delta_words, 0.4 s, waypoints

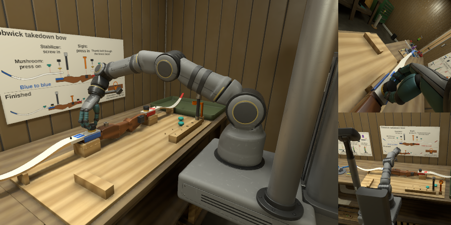R -291 271 693, 0 100 0, -41 0 -91, 24, tips 12 20 104, 20 56 105, 4 56 105. Base. Camera 388, 1 29 96, 100 -3 0

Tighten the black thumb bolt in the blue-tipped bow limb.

R right 1 cw 45 close 15t502518495i499490498m500489496 B501501500
